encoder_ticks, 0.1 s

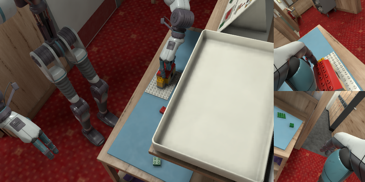R joints -32 66 31 136 49 -63 34, 427 -436 249, 1 1 -100, 100 1 1, 119, tips 21 -14 152, 30 130 154, 6 130 155. L joints 75 62 -95 105 103 -41 -53, 545 228 106, 1 0 -100, -17 99 0, 60, tips 22 -4 154, 21 -113 155, 9 -56 78. Torso joints 567. Base. Camera 1047 -470 1096, -44 40 -80, 78 62 -12
1680,2799,2395,3592,2611,1329,2436,119,21,-14,152,30,130,154,6,130,155,2896,2752,966,3237,3221,1582,1450,60,22,-4,154,21,-113,155,9,-56,78,567,0,0,2048

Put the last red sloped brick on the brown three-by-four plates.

1680,2799,2397,3593,2611,1329,2435,119,21,-13,152,30,130,154,6,130,155,2911,2753,950,3240,3228,1586,1448,46,22,-13,155,22,-104,156,9,-56,78,567,0,0,2048
